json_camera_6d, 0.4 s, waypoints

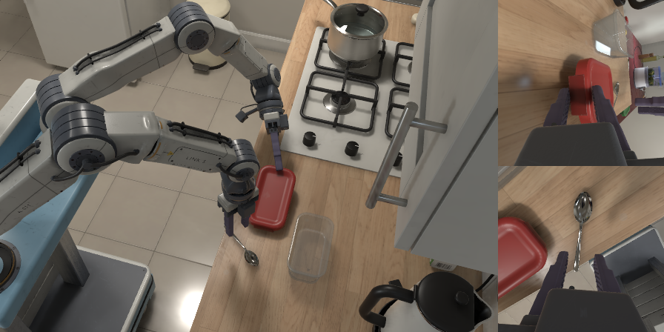R -27 139 1131, -4 61 79, -81 45 -38, 32. L 79 3 1283, 14 98 -15, -9 -14 -99, 28. Camera 1056, 4 -61 -79
{"right": {"position": [-0.027, 0.139, 1.131], "rotation": [0.588, 0.651, -0.479, -0.808, 0.447, -0.384], "gripper": 0.032}, "left": {"position": [0.079, 0.003, 1.283], "rotation": [0.986, -0.150, -0.072, -0.093, -0.142, -0.985], "gripper": 0.028}}

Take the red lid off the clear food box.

{"right": {"position": [-0.027, 0.139, 1.131], "rotation": [0.586, 0.653, -0.479, -0.809, 0.445, -0.383], "gripper": 0.032}, "left": {"position": [0.079, 0.009, 1.290], "rotation": [0.985, -0.150, -0.083, -0.101, -0.115, -0.988], "gripper": 0.000}}
